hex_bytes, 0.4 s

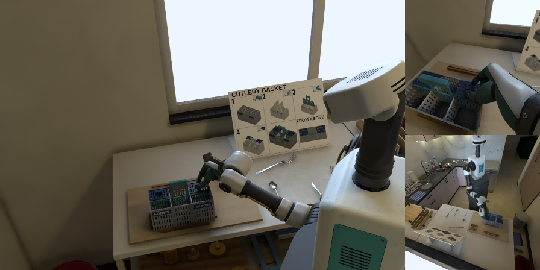R -81 1001 1157, -57 82 -7, -15 -2 99, 0, tips 17 36 124, 16 57 126, 7 45 63, -10 43 57, -22 42 51. Base. Camera 1129, -4 56 83, 100 7 0

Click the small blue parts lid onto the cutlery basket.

7E8804821800800800FFF800800800800800800800800800800800800800800800800800800
